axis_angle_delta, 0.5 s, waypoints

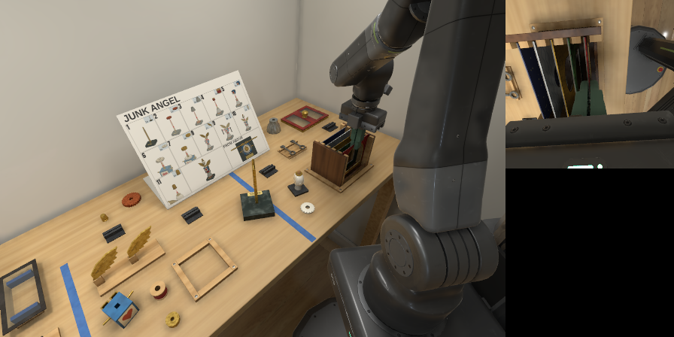R 22 -401 973, 0 0 -100, -60 80 0, 2. Base. Camera 339 221 1454, -1 -76 -65, -100 7 -7

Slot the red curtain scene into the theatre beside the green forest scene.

position: 0.0 0.0 -0.9; rotation: -0.36 -0.93 0.08 0.1; gripper: 1.2
base: 0.0 0.0 0.0
